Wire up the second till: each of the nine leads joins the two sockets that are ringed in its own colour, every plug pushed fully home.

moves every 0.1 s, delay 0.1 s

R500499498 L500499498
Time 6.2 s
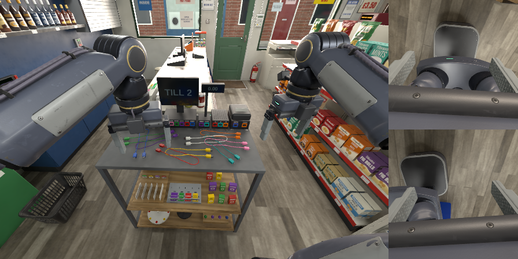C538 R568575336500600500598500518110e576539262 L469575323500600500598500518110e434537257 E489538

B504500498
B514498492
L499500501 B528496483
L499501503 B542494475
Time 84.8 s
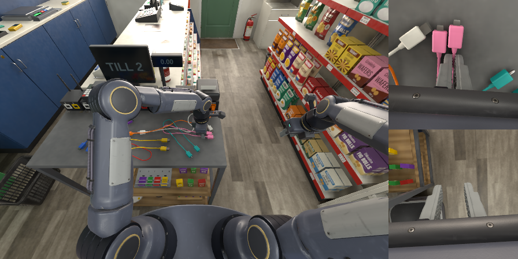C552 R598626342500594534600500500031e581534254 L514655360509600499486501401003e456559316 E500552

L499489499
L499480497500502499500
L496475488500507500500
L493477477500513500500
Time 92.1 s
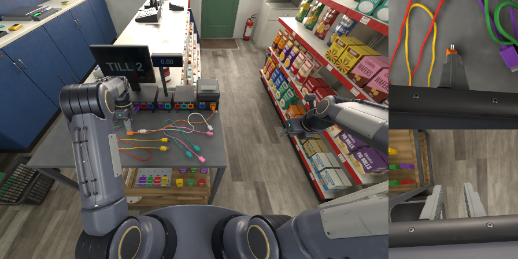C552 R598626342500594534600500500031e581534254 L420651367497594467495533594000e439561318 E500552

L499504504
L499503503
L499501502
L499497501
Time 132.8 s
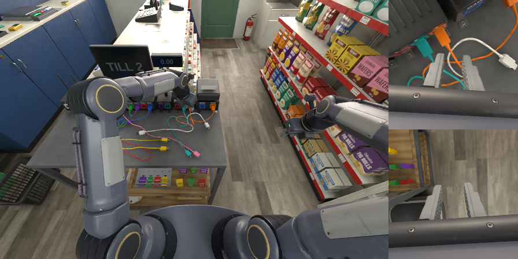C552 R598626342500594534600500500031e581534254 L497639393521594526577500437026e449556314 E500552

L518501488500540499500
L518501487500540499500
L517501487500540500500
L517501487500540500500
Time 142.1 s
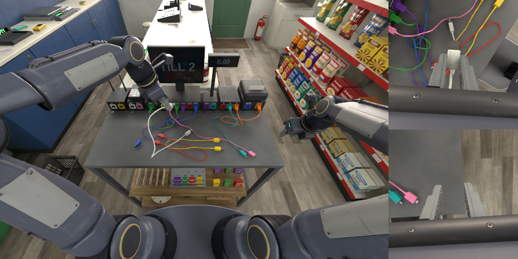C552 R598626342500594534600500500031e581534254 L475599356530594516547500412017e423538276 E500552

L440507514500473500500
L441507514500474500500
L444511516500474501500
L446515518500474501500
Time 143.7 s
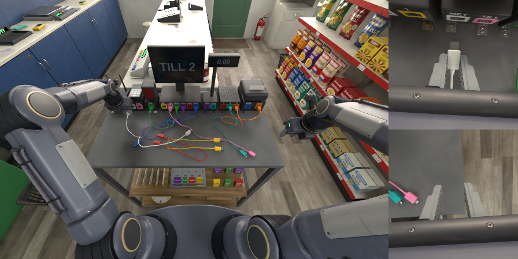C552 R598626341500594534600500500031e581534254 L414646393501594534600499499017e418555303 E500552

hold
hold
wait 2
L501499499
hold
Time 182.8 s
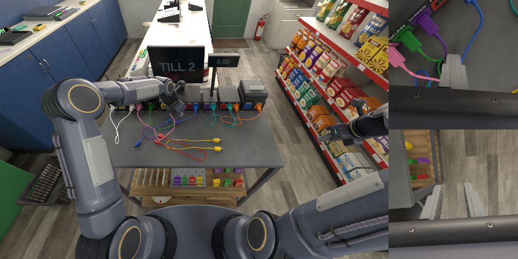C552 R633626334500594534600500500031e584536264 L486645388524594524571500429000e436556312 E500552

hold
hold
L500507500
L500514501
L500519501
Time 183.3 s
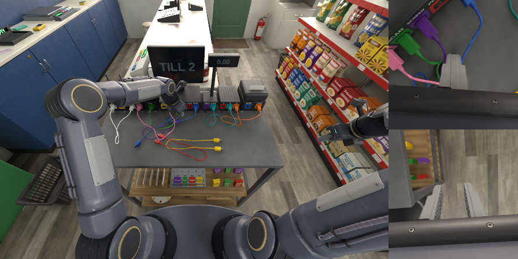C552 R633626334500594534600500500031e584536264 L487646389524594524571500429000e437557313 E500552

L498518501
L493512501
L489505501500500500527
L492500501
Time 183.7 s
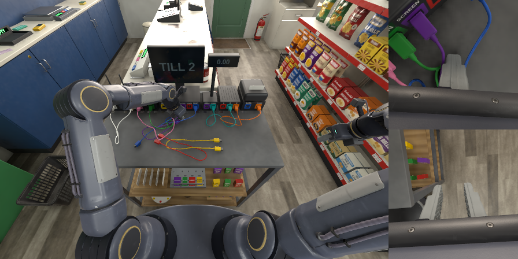C552 R633626334500594534600500500031e584536264 L486653390524594524571500429000e437560316 E500552

L495499500
hold
hold
hold
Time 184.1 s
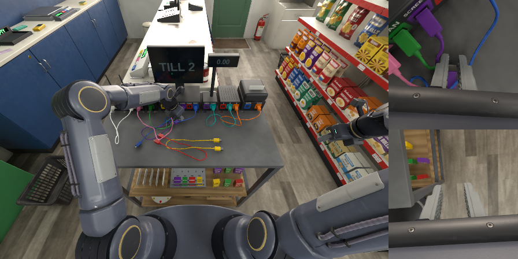C552 R633626335500594534600500500031e583536264 L484653390525594524571499429020e436560316 E500552

L496500500
L493501497
L490503494
L487503491
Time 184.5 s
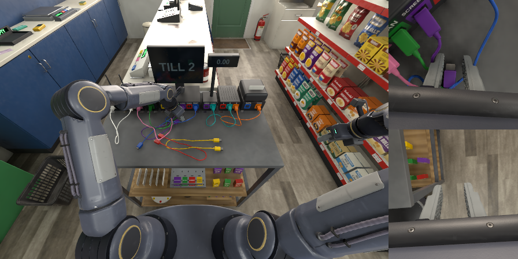C552 R633626335500594534600500500031e583536264 L484653389525594524570500429026e436560316 E500552

L486502490
L486501490
L486501490
hold
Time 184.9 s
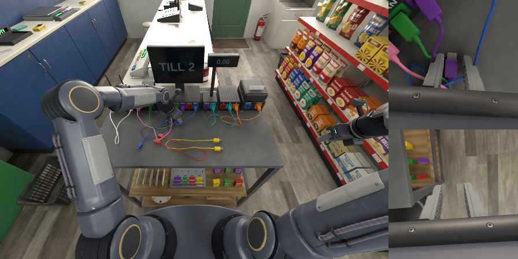C552 R633626334500594534600500500031e583536264 L480654386525594524570500429027e433558313 E500552

L495500496
hold
L497500497500500501500
hold
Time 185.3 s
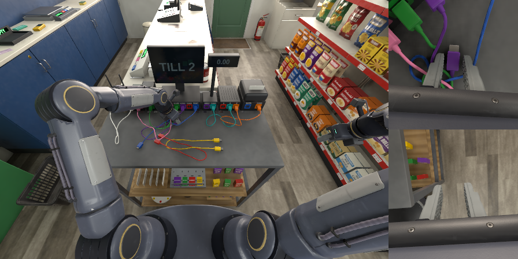C552 R633626334500594534600500500031e584536264 L479654385525594524571500429027e432557312 E500552

hold
L497500498500500500473
hold
hold
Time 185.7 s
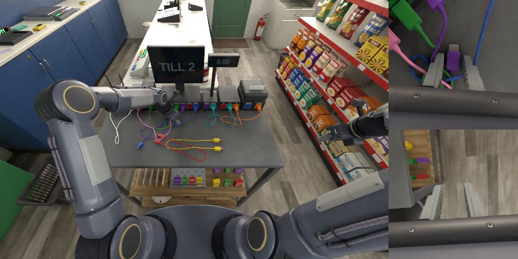C552 R633626334500594534600500500031e584536264 L479654385525594525571500429027e432557312 E500552

L498499498499500501500
hold
hold
hold
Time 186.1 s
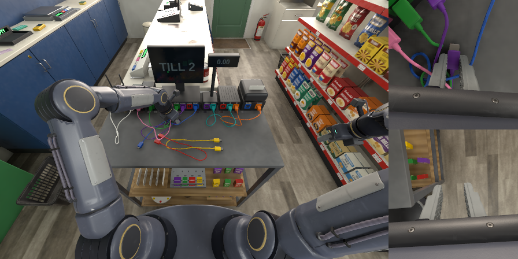C552 R633626334500594534600500500031e584536264 L478654384524594524571500429017e432557312 E500552

hold
L505499503
L512497507
L517492507500499500500
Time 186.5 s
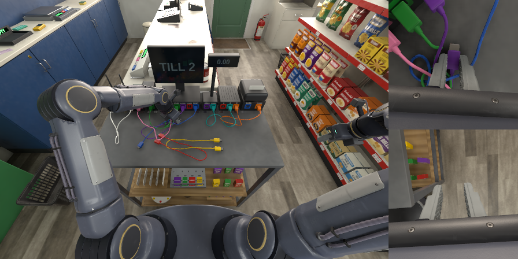C552 R633626334500594534600500500031e584536264 L480654386524594524571500429017e433557313 E500552

L517486506501497500500
L516477504501494499500
L515471501501491499500
L521473499500483500500
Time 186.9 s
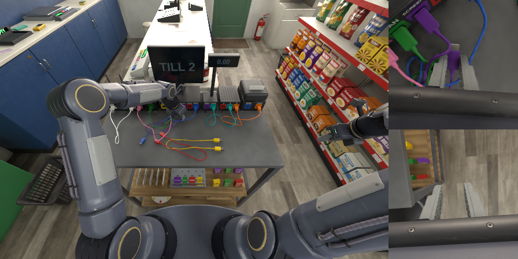C552 R633626334500594534600500500031e584536264 L487647388522594526575500434017e438556313 E500552

L530480498500476500500
L536487499500472500500
L537490500500472500500
L538492501501473500500
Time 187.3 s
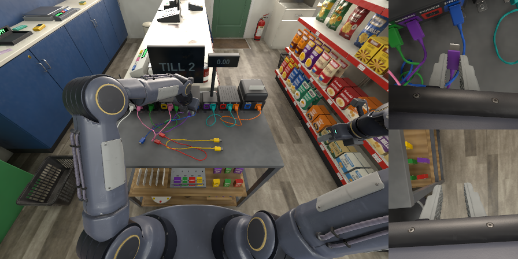C552 R633626334500594534600500500031e584536264 L499640388512594531593500464017e452551309 E500552

L537495504501476500500
L534505507500481500500
L530514510500486499500
L521519510501492499500
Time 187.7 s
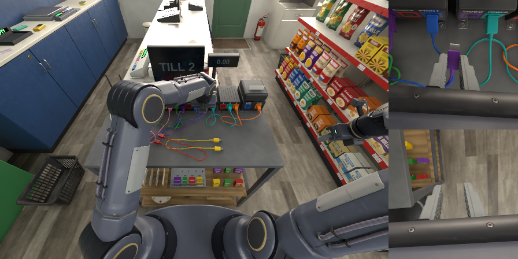C552 R633626335500594534600500500031e583536264 L515641390501594534600501495017e471555309 E500552

L511519508
L504512504
hold
hold
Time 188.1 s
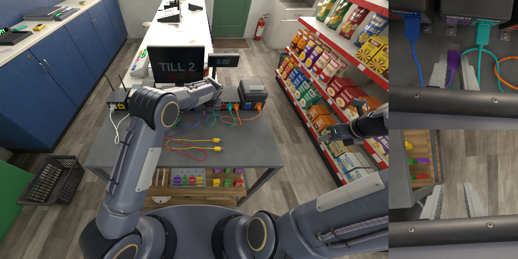C552 R633626334500594534600500500031e583536264 L520647393500594534600500500017e479562313 E500552

hold
hold
L500499507
L500499514
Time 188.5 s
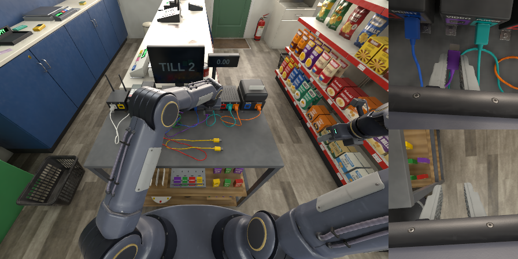C552 R633626334500594534600500500031e583536264 L520647394500594535600500500017e479562313 E500552

L500500517
L499499516
L499499515
L499499515501500500500
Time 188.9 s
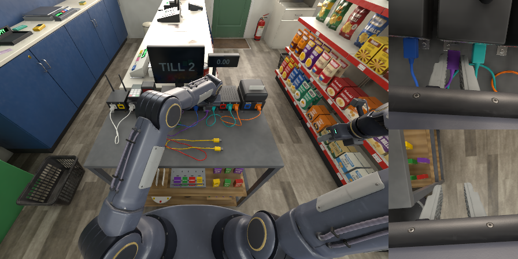C552 R633626334500594534600500500031e583536264 L520647401500594534600500500017e480567317 E500552

L499499516503500500500
L499499519505500499500
L499499516
hold
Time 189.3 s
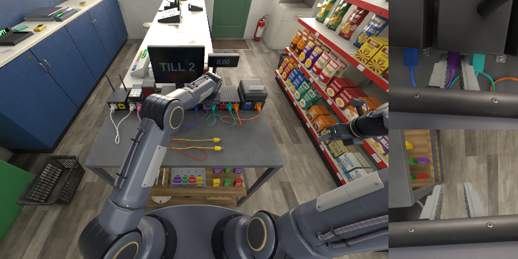C552 R633626335500594534600500500031e584536266 L520647405499594533600501500017e481572321 E500552

hold
R488501504500496500500 L499499507504500499500
R474502506500492500500 L499499501502500499510
R458503507500488500500 L499499499502500499509
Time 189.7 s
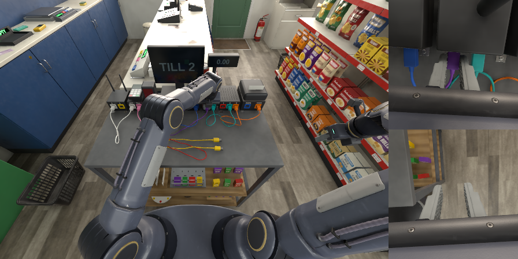C552 R630626336499594534600500503031e583536264 L520647404500595533600500500017e481572320 E500552

R446504507500484500500 L499498499
R439504507500482500500 L499489496502500500500
R436505507500481500500 L497478490
R437504507500481500500 L484472482e482471486
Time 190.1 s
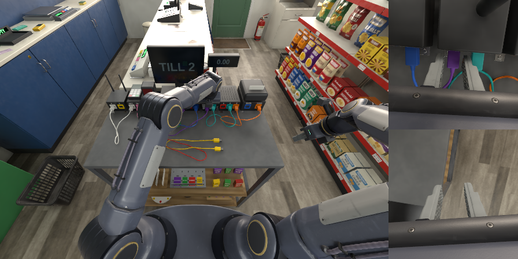C552 R607629339491594533596500527031e582535259 L520644402500594534600500500026e480570318 E500552

R436505508500480500500 L467475475
R436505509500480500500 L453483472
R437505509500481500500 L445491471500500500503
R435505509500481501500 L441493469
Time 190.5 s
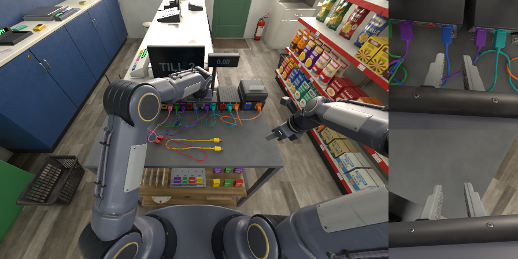C552 R580631343483594529585499553031e581535259 L505636392500594535600500500026e469555311 E500552

R435505508500480501500 L441494468
R436505508500480500500 L441494468
R436505509500481500500 L441494469
R436505509501481501500 L441494469
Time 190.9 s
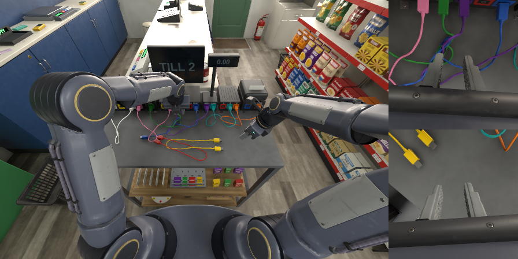C552 R553634347475594522566500575031e578535268 L480633379500594535600500500029e452543298 E500552

R436505508501480501500 L442494469
R436505508500480500500e477505534 L442494469
R436505509500481500500 L441494469
R437505509500481501500 L441494469
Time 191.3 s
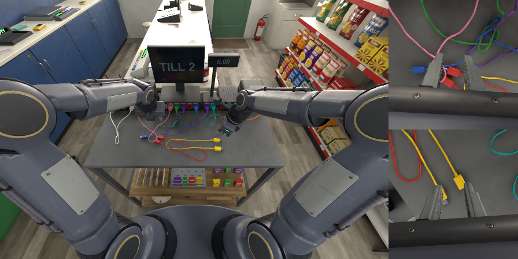C552 R526636351470594514541500591031e571537281 L455631367500594535600500500029e436537284 E500552

R438505508500481501500 L444494470499500500503
R438505508501481500500 L444494470
R439505508501481500500 L443494470
R440505508500481501500 L444493470
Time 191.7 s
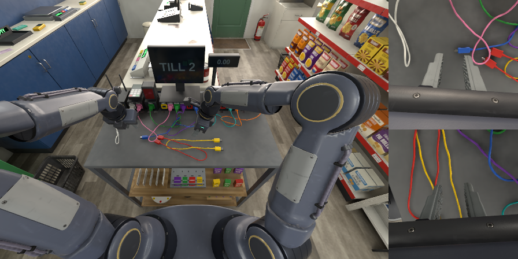C552 R503639355467594506517500598031e559542296 L434629356501594534600500500029e426535268 E500552

R445505507500483501500 L448494471
R456504506500486501500 L458495477
R469502504501490500500 L472496484
R484500502 L486497492
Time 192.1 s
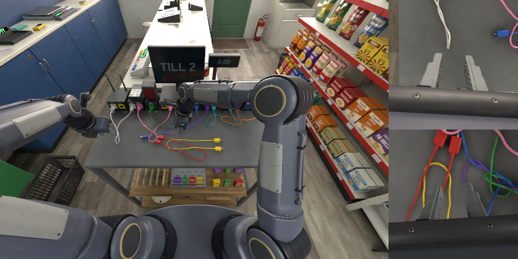C552 R480641358466594497492501600031e547551308 L412627344501594534600499500032e423534256 E500552

L495499496
R502499500500500501500
L502499499
hold
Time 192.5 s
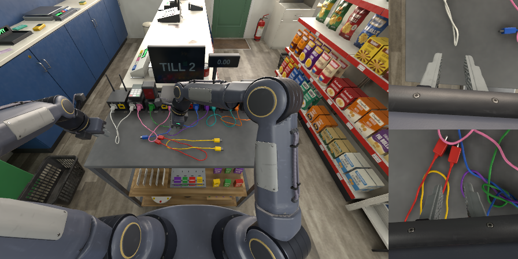C552 R475641359466594496487500599031e544553310 L408626342500594534600500500032e423534255 E500552

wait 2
L502499499
R502499499 L503499499
hold
R502499499
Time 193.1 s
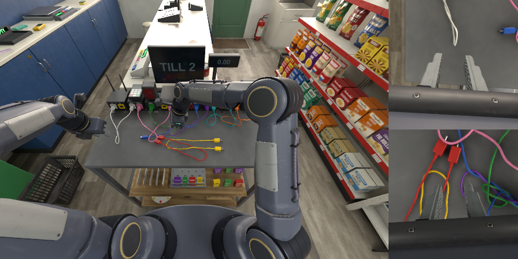C552 R475641359466594496487500599031e544553310 L409626342500594534600500500032e423534254 E500552

hold
hold
B500504500
B500515500
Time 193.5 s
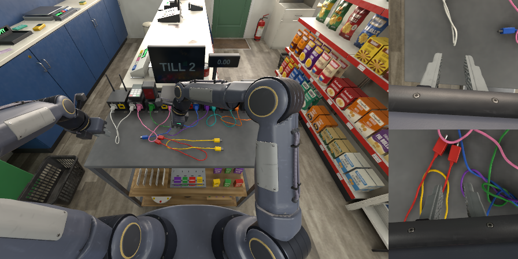C552 R476641359466594496487500599031e544552310 L409626342500594534600500500032e423534254 E500552

B500531499
B500545499
B500552499
B500554499
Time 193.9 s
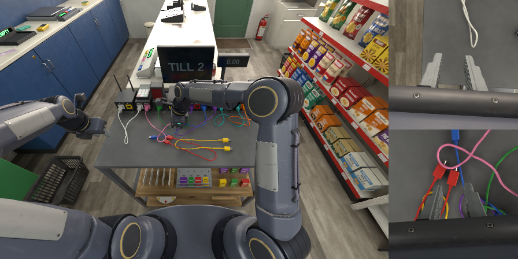C552 R475641359466594496487500599031e543553310 L408626342500594534600500500032e422534254 E500552

B500548499
B500536499
B500521500
hold
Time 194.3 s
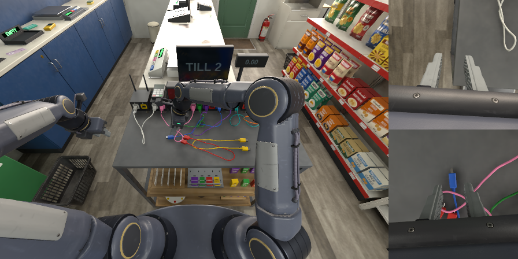C552 R476641359467594496487500599031e545552310 L409626342501594534600499500032e424534254 E500552

hold
hold
hold
hold
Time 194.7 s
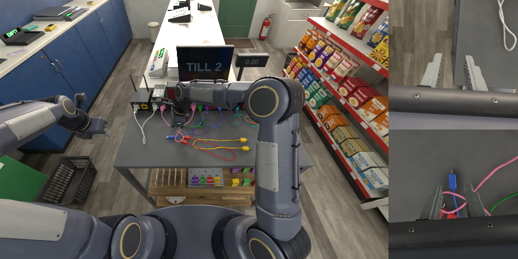C552 R476641359466594496488500599031e544552310 L409626342500594534600500500032e423534254 E500552

hold
hold
hold
R500503499495500494469 L501499499
R499508499490499488500
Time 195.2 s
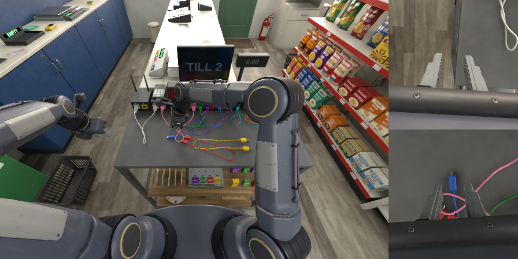C552 R476641359466594496487500599031e544553310 L409626342500594534600500500032e423534254 E500552

R498510500487498485500
R498509500487498485500
R498509499487497485500
R499510499488497486500
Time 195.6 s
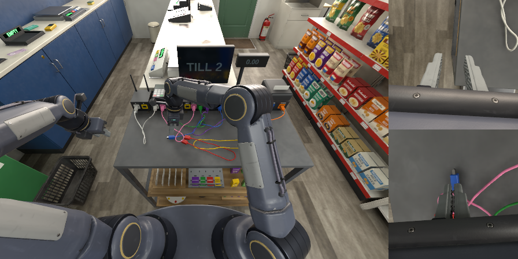C552 R475645359486597479487520597000e532562316 L409626342500594534600500500032e423534254 E500552

R500510497492498491500
R502509496
R502508495
R502507497
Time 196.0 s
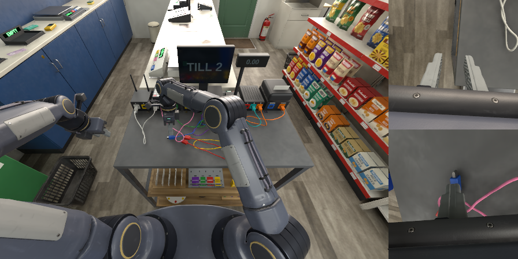C552 R474649359499594467488533594000e523573320 L409626342500594534600500500032e423534254 E500552

R500504501
R500502504
R500502505
R500501505
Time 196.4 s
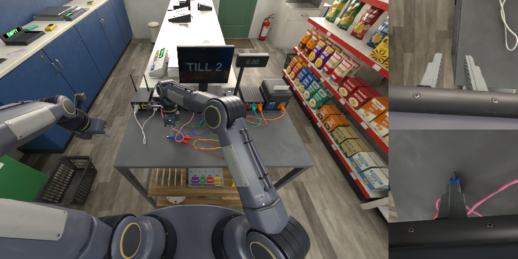C552 R474651359499594467488532594000e523574320 L409626342500594534600500500032e423534254 E500552

R500501506
R500501505
R501501504
R501500504
